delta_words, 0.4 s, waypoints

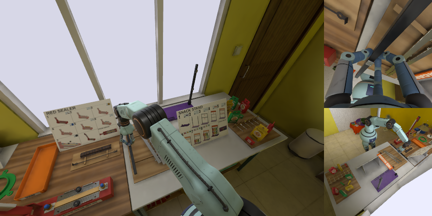R -219 718 460, 10 96 -27, 93 0 37, 10, tips 0 -22 147, 4 4 146, -9 5 144. Base. Camera 1578, 0 66 75, 100 0 0

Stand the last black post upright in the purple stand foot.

R left 5 up 80 away 112 tipaway 24 ccw 1 tipleft 14 close 10t500512494i496488494m503494497
